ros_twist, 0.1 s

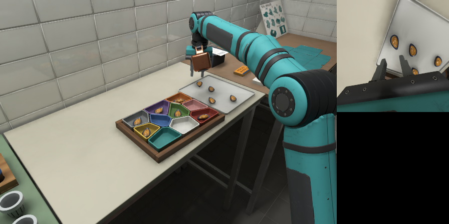R 846 -259 81, 0 1 -100, -71 -70 0, 36. Camera 146 433 539, 66 -50 -57, -60 -80 0

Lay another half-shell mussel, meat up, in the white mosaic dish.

twist: {linear: {x: 0.022, y: -0.048, z: -0.067}, angular: {x: 0.00, y: 0.00, z: 0.00}}
gripper: {position: 0.036}
